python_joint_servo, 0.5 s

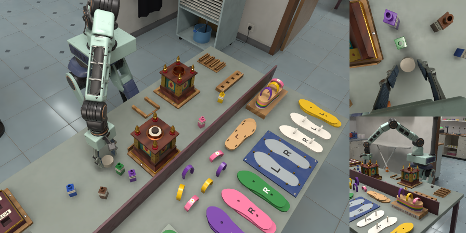R joints 24 52 -21 86 24 46 -61, 476 -344 824, 0 0 -100, 13 -99 0, 64. Torso joints 354. Base. Camera 1031 -617 1746, -41 52 -75, 73 68 6
arm.servo_j([0.412, 0.909, -0.368, 1.509, 0.411, 0.804, -1.070])
arm.gripper.move(0.064)
torso.move(0.354)
base.move(0.000, 0.000, 0.000)

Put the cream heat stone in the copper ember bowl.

arm.servo_j([0.415, 0.917, -0.363, 1.509, 0.413, 0.794, -1.072])
arm.gripper.move(0.024)
